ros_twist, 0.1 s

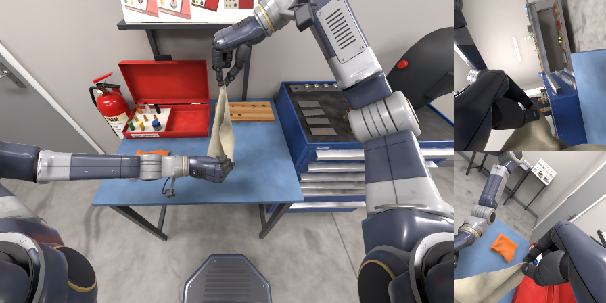R 506 10 1247, -3 23 -97, -9 97 23, 0, tips 13 41 124, 16 52 126, 6 45 63, -10 43 56, -22 42 51. L 415 -8 1012, 66 -65 -38, 64 75 -18, 0, tips 15 -42 126, 16 -54 126, 7 -45 63, -10 -43 56, -22 -42 51. Base. Head 0 52. Camera 110 1 1469, 61 0 -79, 0 -100 0

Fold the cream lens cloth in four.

right_twist: {linear: {x: 0.044, y: -0.040, z: -0.021}, angular: {x: -0.11, y: 0.02, z: -0.07}}
right_gripper: {position: 0.000}
right_thumb: {thumb_x: 0.000, thumb_y: 0.000, thumb_z: 0.000}
right_index: {index_x: 0.000, index_y: 0.000, index_z: 0.000}
right_middle: {middle_x: 0.000, middle_y: 0.000, middle_z: 0.000}
right_ring: {ring_x: 0.000, ring_y: 0.000, ring_z: 0.000}
right_little: {little_x: 0.000, little_y: 0.000, little_z: 0.000}
left_twist: {linear: {x: -0.047, y: -0.033, z: 0.042}, angular: {x: 0.28, y: 0.47, z: 0.31}}
left_gripper: {position: 0.000}
left_thumb: {thumb_x: 0.000, thumb_y: 0.000, thumb_z: 0.000}
left_index: {index_x: 0.000, index_y: 0.000, index_z: 0.000}
left_middle: {middle_x: 0.000, middle_y: 0.000, middle_z: 0.000}
left_ring: {ring_x: 0.000, ring_y: 0.000, ring_z: 0.000}
left_little: {little_x: 0.000, little_y: 0.000, little_z: 0.000}
cmd_vel: {linear: {x: 0.000, y: 0.000}, angular: {z: 0.00}}
head: {pan: 0.00, tilt: 0.00}
